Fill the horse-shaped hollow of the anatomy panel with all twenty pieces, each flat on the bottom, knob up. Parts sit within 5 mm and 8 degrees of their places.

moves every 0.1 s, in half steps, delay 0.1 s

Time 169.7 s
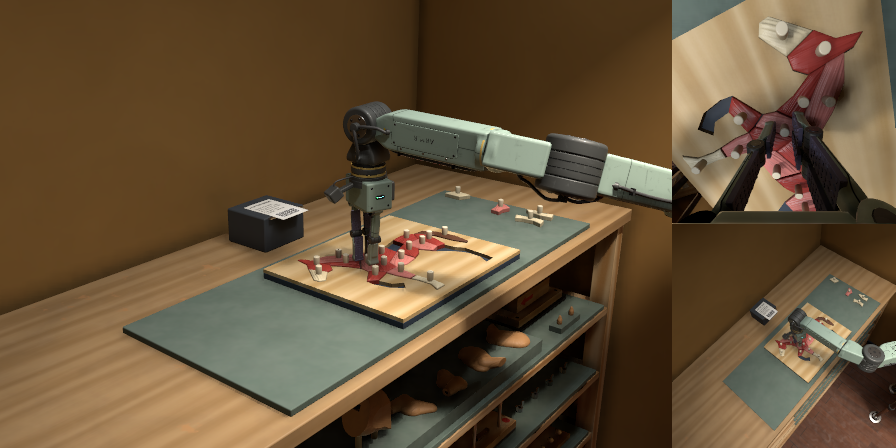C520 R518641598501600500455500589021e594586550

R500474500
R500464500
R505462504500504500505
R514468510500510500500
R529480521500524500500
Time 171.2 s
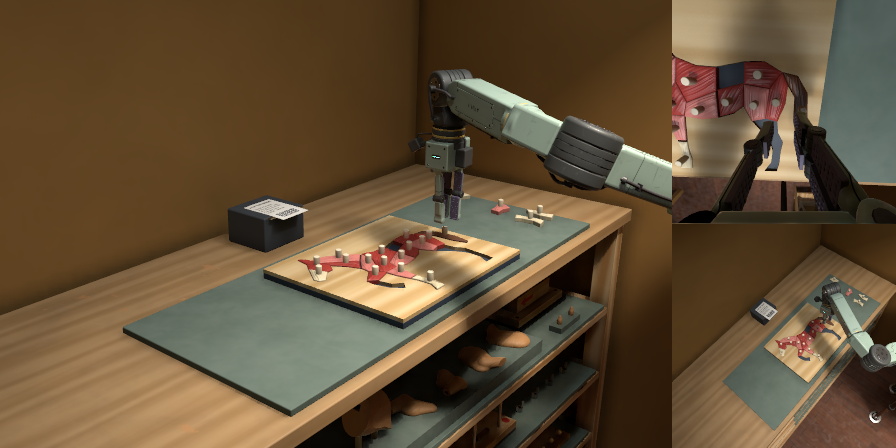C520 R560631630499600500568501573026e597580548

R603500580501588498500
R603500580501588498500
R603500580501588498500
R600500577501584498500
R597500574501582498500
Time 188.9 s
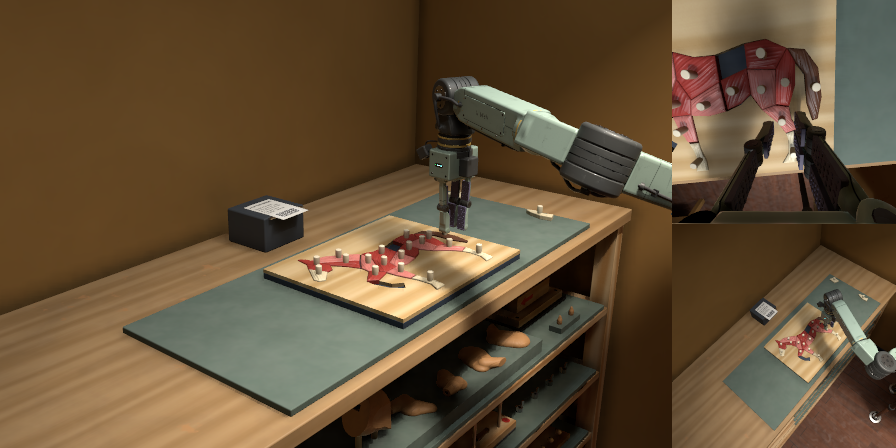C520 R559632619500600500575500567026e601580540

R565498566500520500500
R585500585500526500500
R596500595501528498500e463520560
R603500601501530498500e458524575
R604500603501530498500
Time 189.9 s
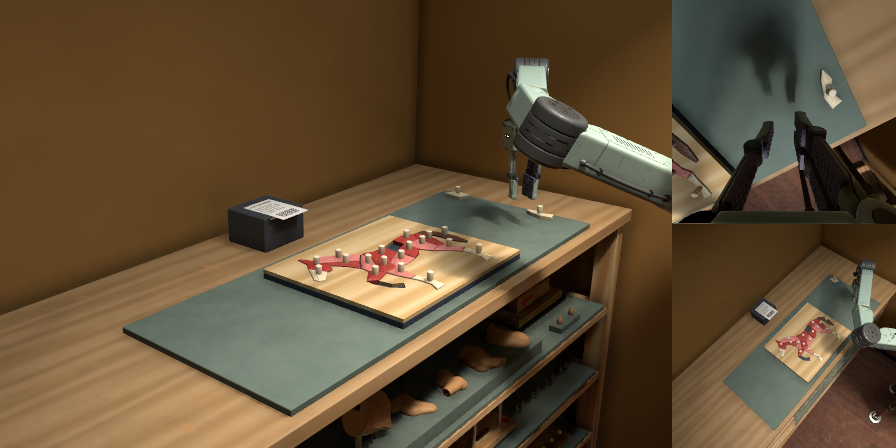C520 R605631664500600500597500526026e591578576

R550512549500514500500e488538567
R530520532502510499500e490532539
R514522517
R505520504
R500514500500500500500
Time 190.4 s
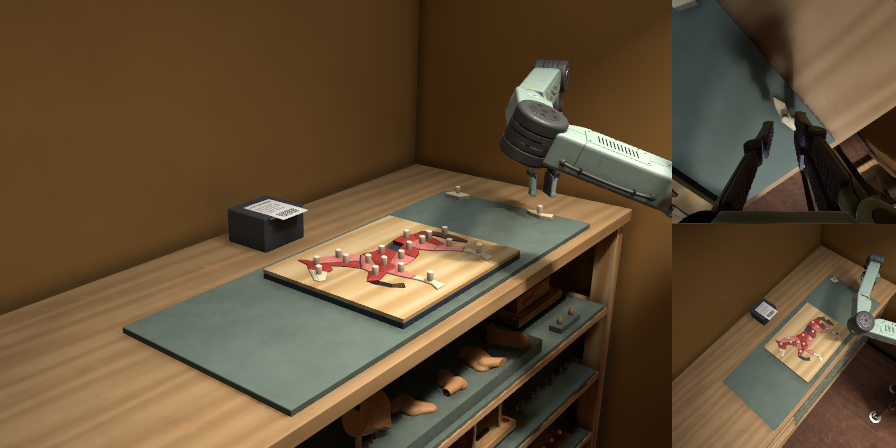C520 R617635677500600500599500513026e589583591

hold
hold
hold
R500504500
R500512500
R500520500
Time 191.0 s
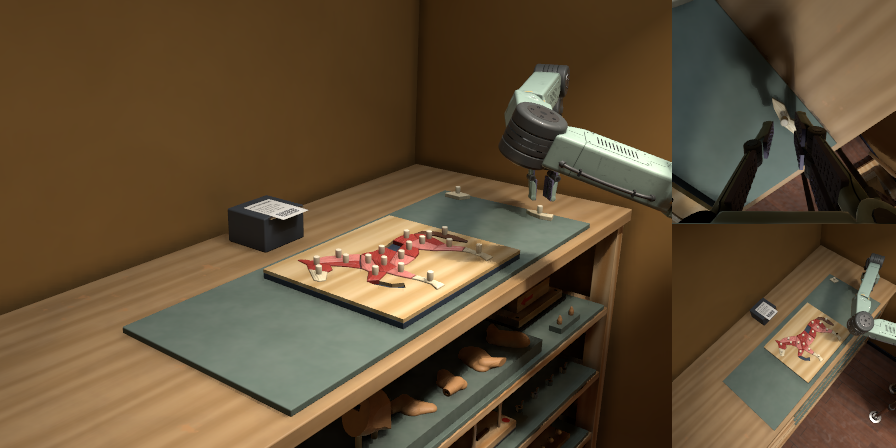C520 R617637677500600500599500513026e588584591

R500524500
R500522500
R500520500
R500514500
R500510500500500500474
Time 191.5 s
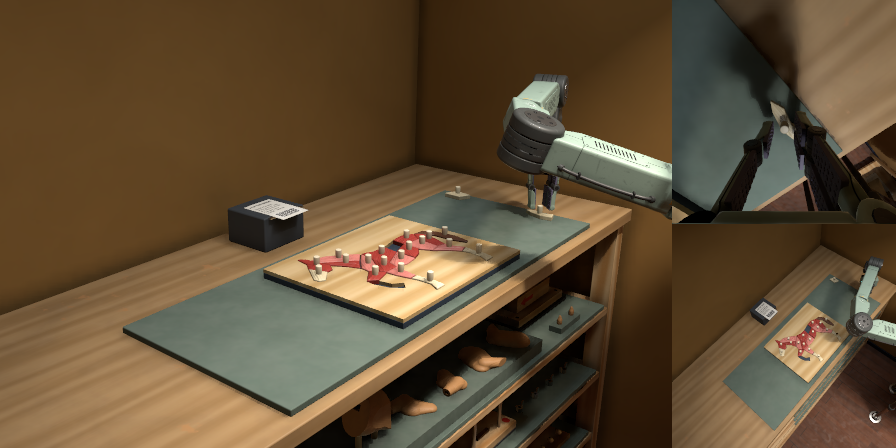C520 R617642677500600500599500513026e588587592

hold
hold
hold
hold
hold
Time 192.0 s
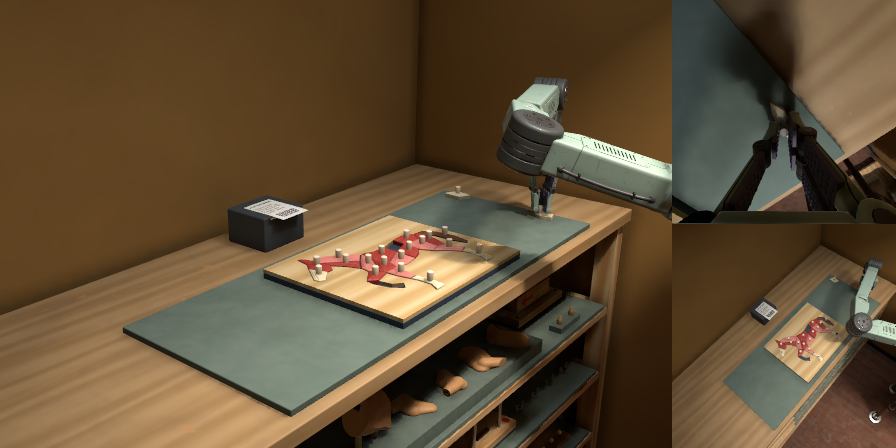C520 R617644677500600500599500513010e587587592

hold
hold
R500498500
R500486500
R498470499
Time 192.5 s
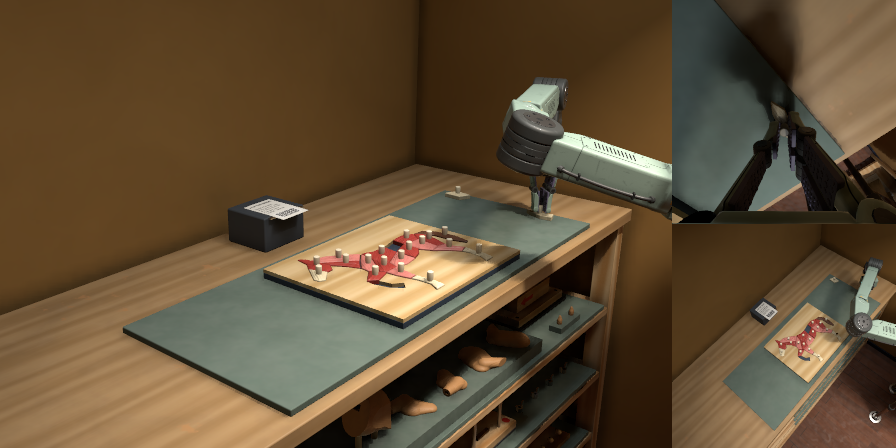C520 R617644677500600500599500513009e588587592

R498454499
R497446497
R490450486500498500500
R478464476500496500500
R461480457500494500500
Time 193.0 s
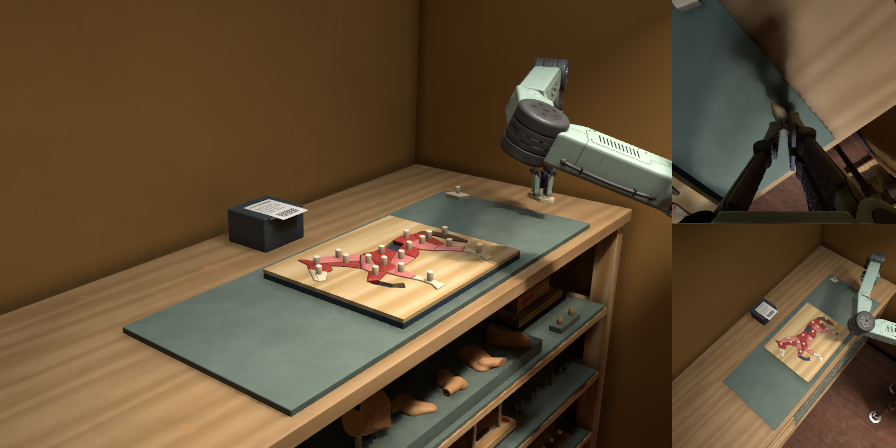C520 R616632675500600500599500514009e589582590

R444494439498492499500
R429500424498488499500
R420500413500486500500
R414500405500486500500
R412500404498486499500
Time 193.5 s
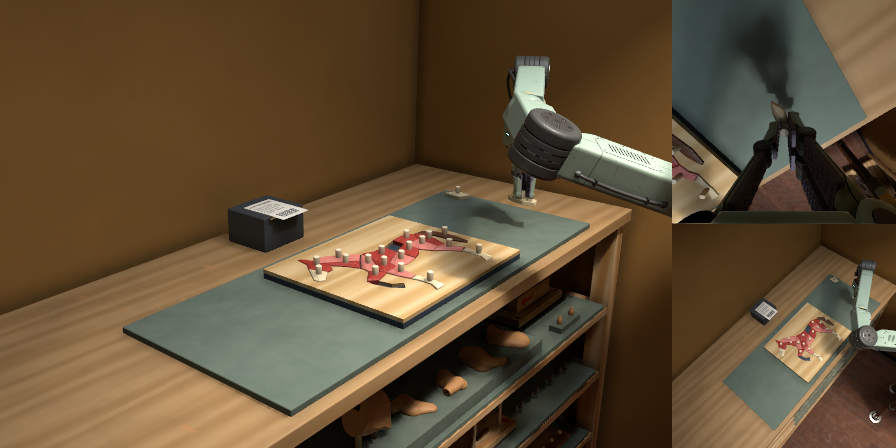C520 R601630658500600501597499523009e589584570

R410502403498486499500e517524411
R411502402498486499500
R414502405499486502500e534494423
R410500403498484501500e541480427
R412500404498486501500
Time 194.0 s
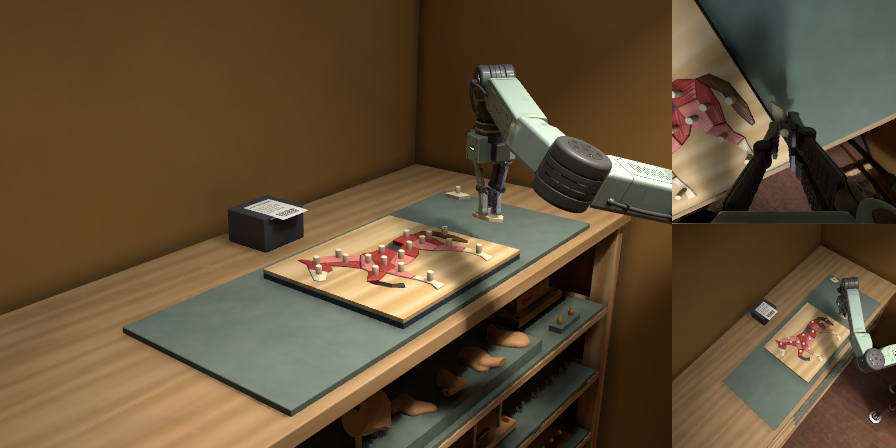C520 R578630633501600501594499535009e595588546

R410500403500486500500
R410502403500486500500
R411500402499484502500
R412500404499484502500
R412500404498486501500
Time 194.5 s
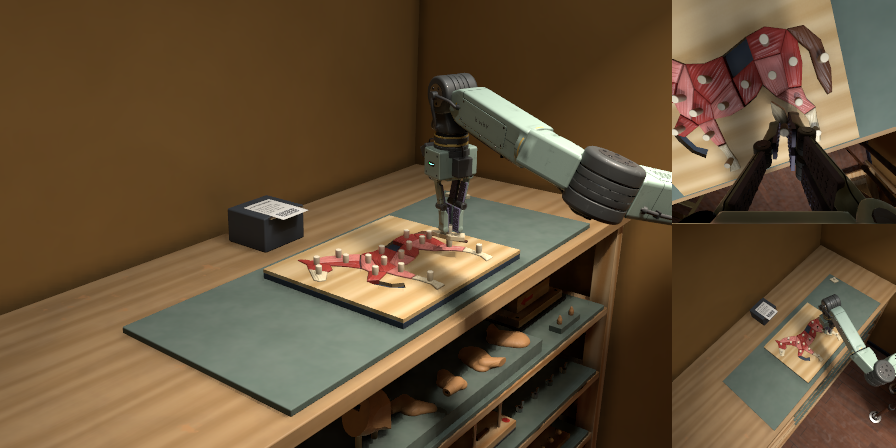C520 R554630607501600501588498547009e602589533

R412502406498486501500
R416502412499486502500
R428500421499488502500
R439502433499490502500
R457504457
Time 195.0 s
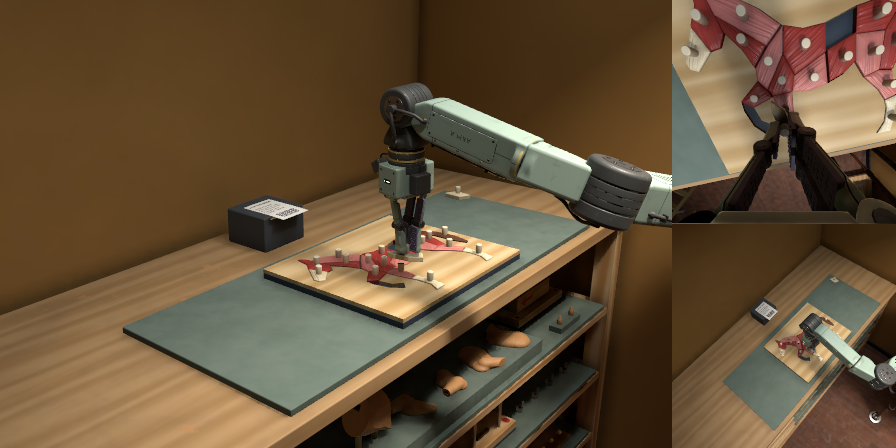C520 R532630582502600501581498558009e603591531

R470506474498496501500
R485506489
R494508498
hold
R500504500
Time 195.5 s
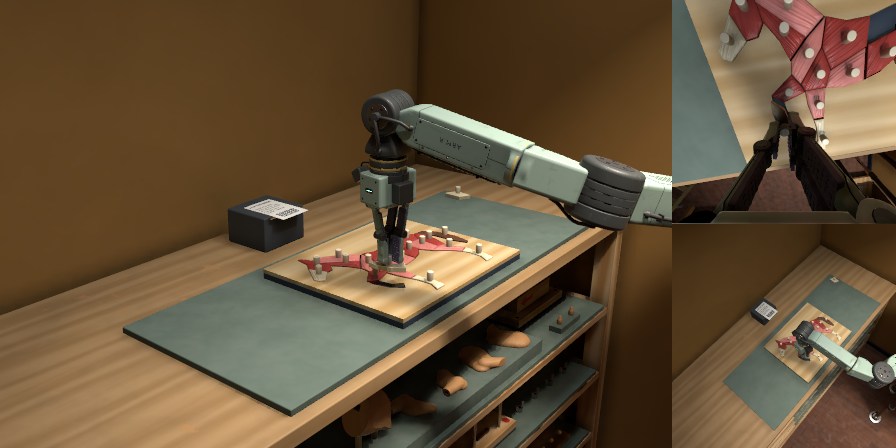C520 R525632575501600500579499561009e602591533

R500502500
hold
hold
R499502502500496500500
R499506502500492500500
R499512502
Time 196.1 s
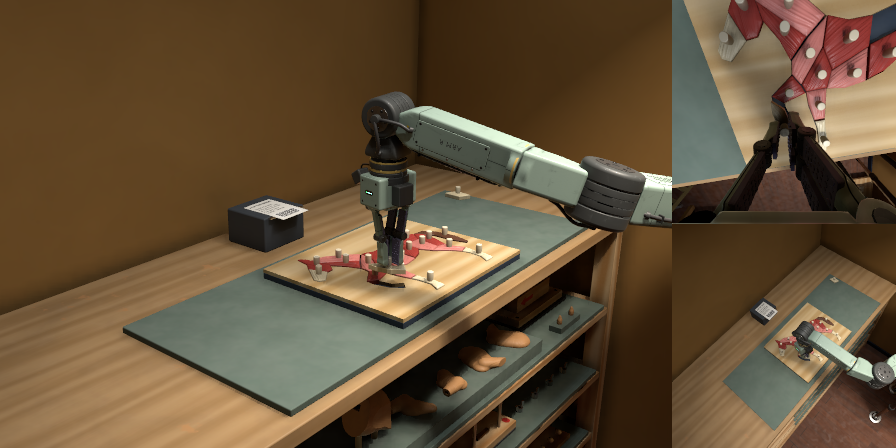C520 R525633575501600500579499562009e602592532

R500514500500496500500
R500518500
R500522500
R500522500
R500520500
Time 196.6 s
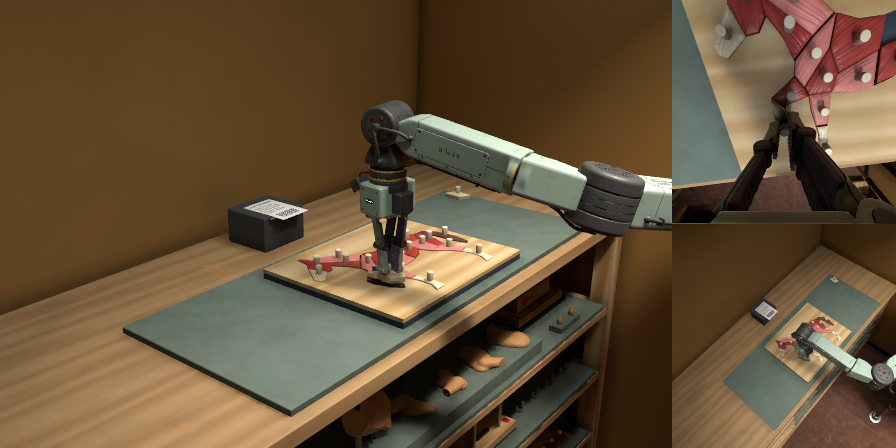C520 R525637575501600500576499565009e601594532

R500514500
R500510500
R500506500
R500506500
hold
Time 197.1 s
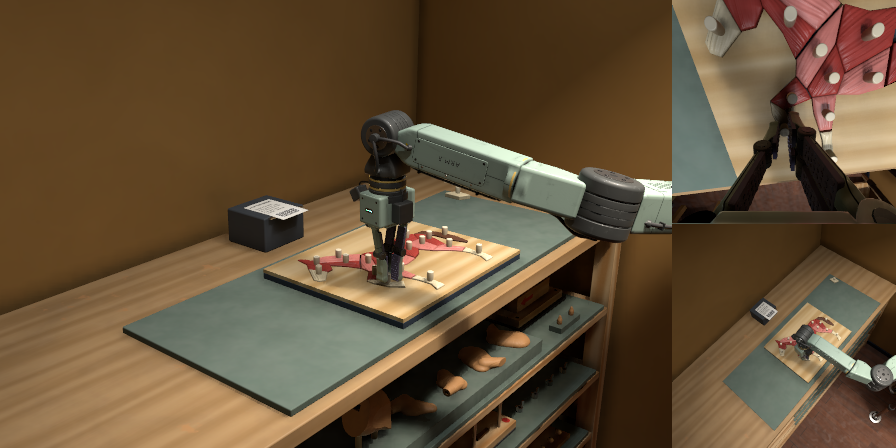C520 R525641575501600500576499565009e601595531

hold
R500502500500500500512
hold
hold
hold
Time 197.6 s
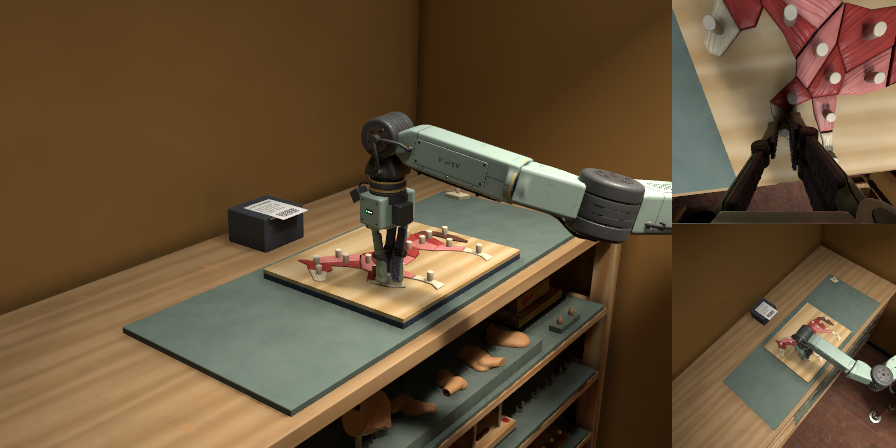C520 R525641575501600500576500565017e602596531

R500498500
R500490500
R500480500
R500468500
R501462502500500500505
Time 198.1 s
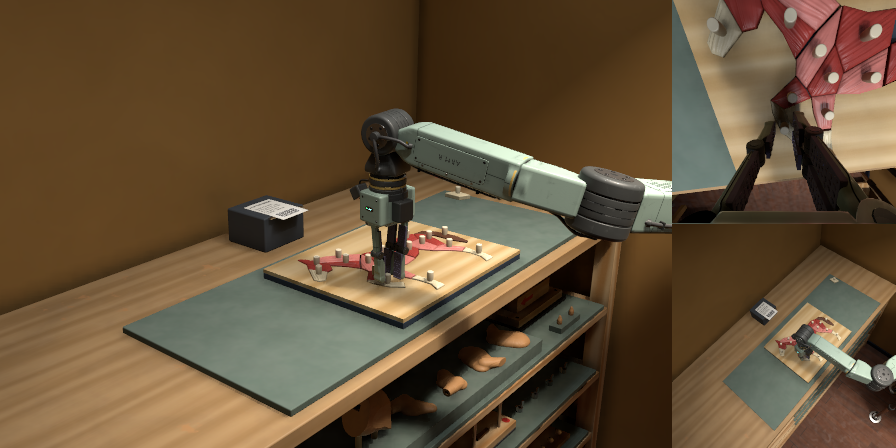C520 R525639575501600500576500565021e602595531

R503464511
R508476523500502500500
R518488545500506500500
R527496569500508500500
R534498592500510500500
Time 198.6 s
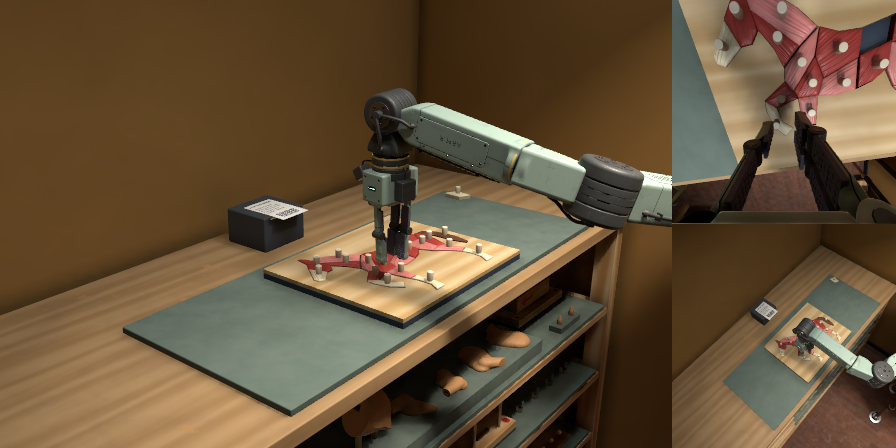C520 R527632581501600500578500563027e601591534

R541500611500512500500
R547500621500514500500
R548500624500514500500
R547498625502514499500
R546500623502512499500
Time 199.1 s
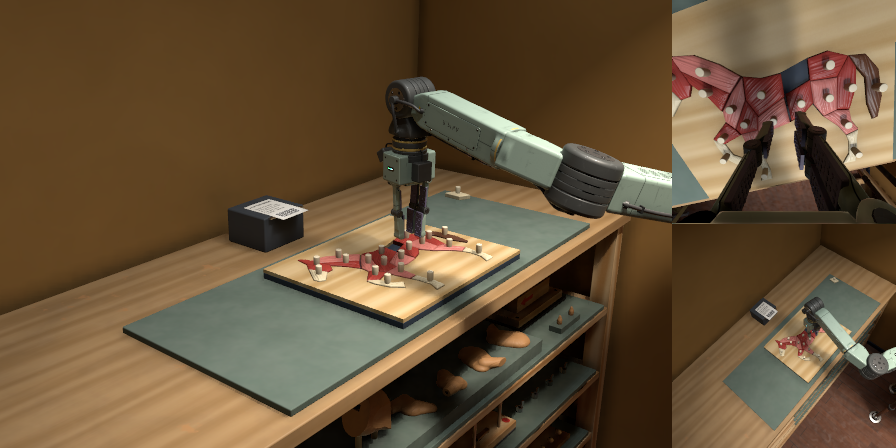C520 R538632609500600500584500554027e596589543

R547500625500514500500
R548500624500514500500
R546498623502514501500
R545500620502514501500
R546500623500514500500
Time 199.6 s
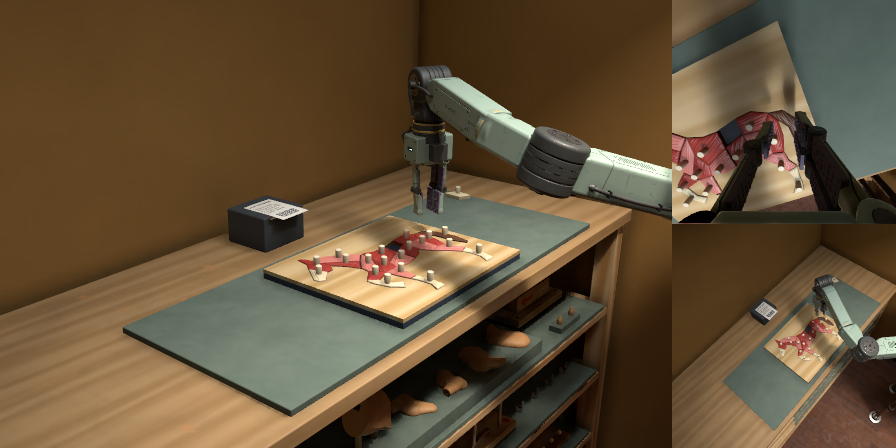C520 R550631643500600500590500543027e589587563

R548500624500512500500
R546498623502512501500
R546498623502514501500
R547500625502514501500
R547500625502514501500
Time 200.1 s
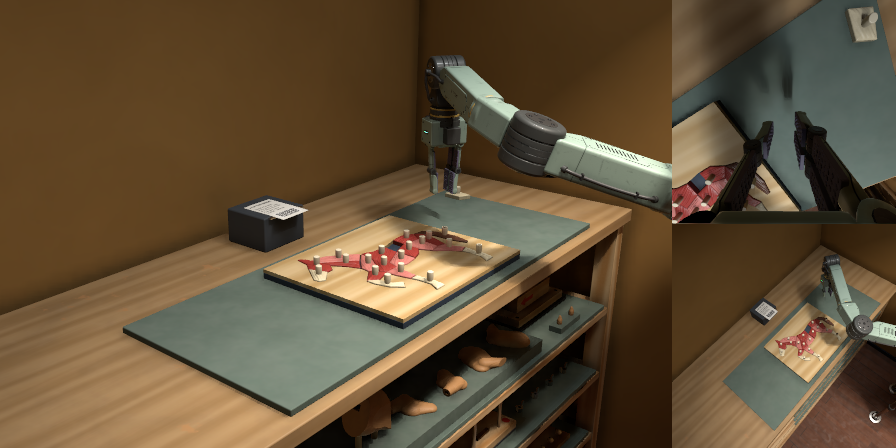C520 R563631675501600500595499532026e588587591

R545500620502514501500
R541500611502512501500
R537502597502510501500
R529508576502508501500
R517518547501506502500
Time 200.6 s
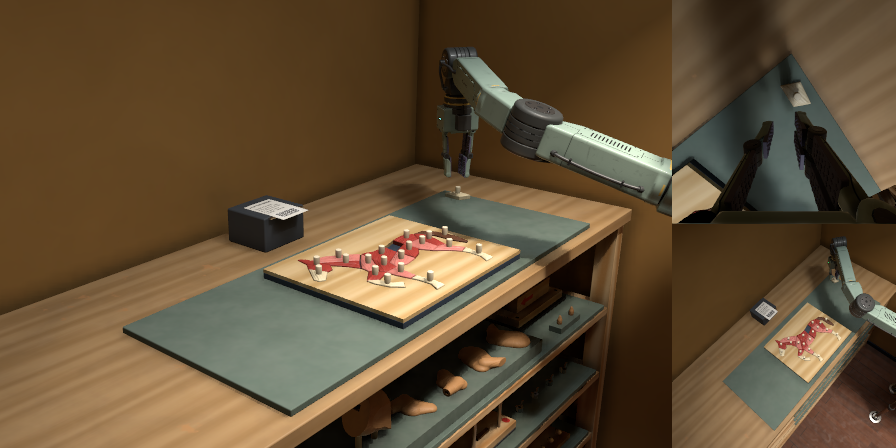C520 R574631706501600500598499521027e596588620

R508524528
R503522511
R499516502
R498510499
hold
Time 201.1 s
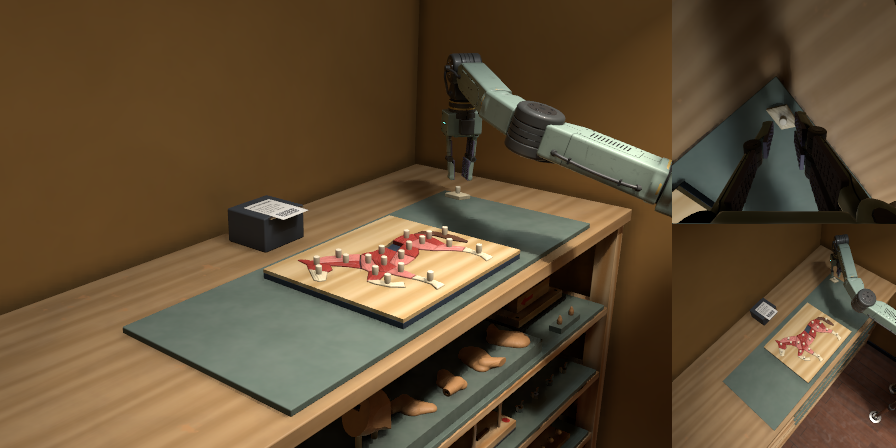C520 R577636713500600500598500518027e598590627

R500500500
hold
hold
hold
R500506500
R500512500
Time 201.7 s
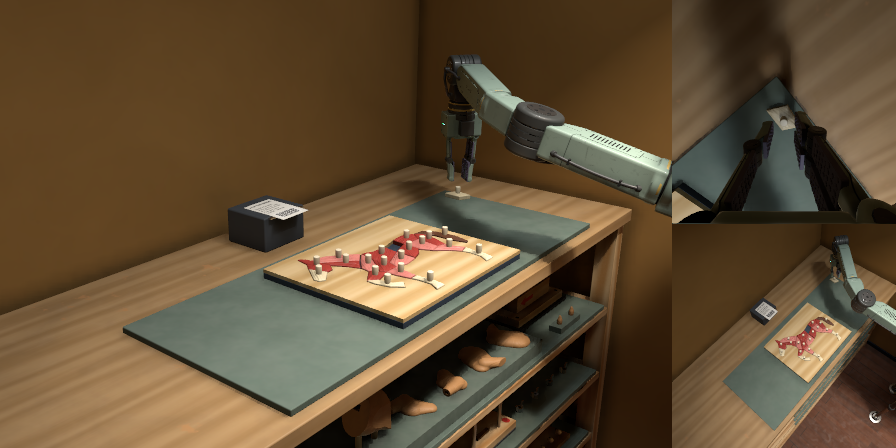C520 R577637713500600500598500518027e598591627

R498518499
R498522499
R500524500
R502522501
R500514500
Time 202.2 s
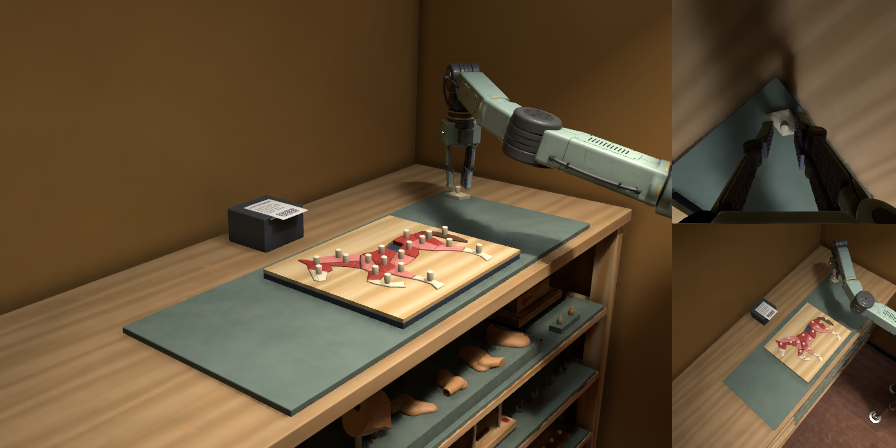C520 R577642713500600500598500518027e597593626

R500508500500500500474
hold
R500502500
hold
hold
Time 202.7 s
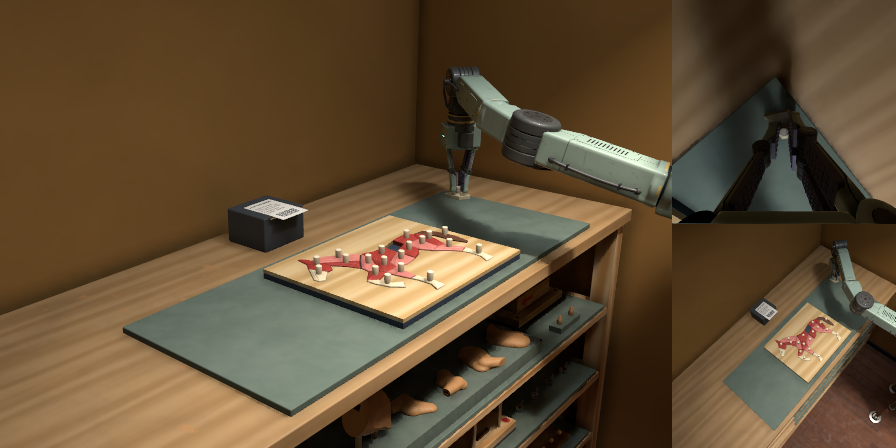C520 R577644713500600500598500518011e597594626

hold
hold
hold
R500498500
R500486500
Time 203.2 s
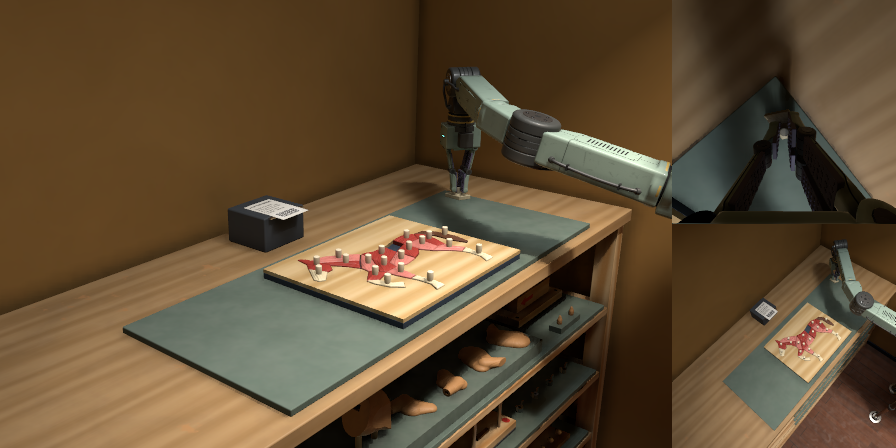C520 R577644713500600500598500518009e596594626

R500470500
R501454498
R499444496500498500500
R492450485500492500500
R484462470500482500500
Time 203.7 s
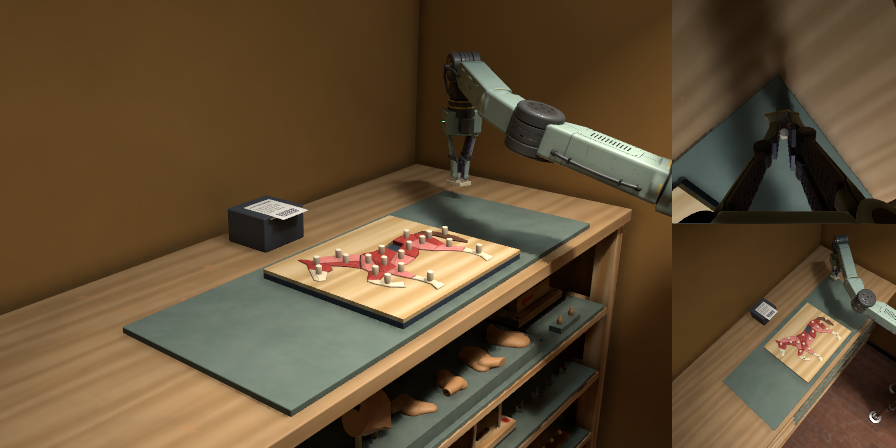C520 R576633712500600500598500519009e598590626

R471482443500466500500
R460494419499452498500
R448500396499438498500e463496403
R442500382498430499500e466496391
R440500377498428499500e475494390
